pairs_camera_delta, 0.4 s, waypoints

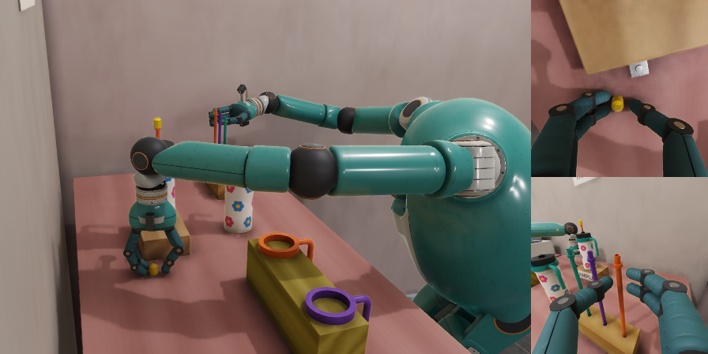R -140 -165 1388, -62 34 -70, -78 -24 58, 17, tips 0 -17 145, 12 17 146, -12 17 146. L -224 180 954, -5 94 35, 100 2 10, 25, tips 0 22 145, 12 -20 147, -12 -21 146. Base. Camera 527, 5 -94 -34

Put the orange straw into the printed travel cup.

R: position x=+0 y=+0 z=+0 grip=-5 thumb thumb_x=+0 thumb_y=+2 thumb_z=+0 index index_x=+0 index_y=-4 index_z=+0 middle middle_x=+0 middle_y=-3 middle_z=+0 | L: position x=+0 y=-1 z=+0 rotation rx=+0.0 ry=+0.0 rz=+0.1 grip=-10 thumb thumb_x=+0 thumb_y=-4 thumb_z=-1 index index_x=+0 index_y=+6 index_z=+0 middle middle_x=+0 middle_y=+5 middle_z=+0 | base forward=+0 left=+0 turn_left=+0.0
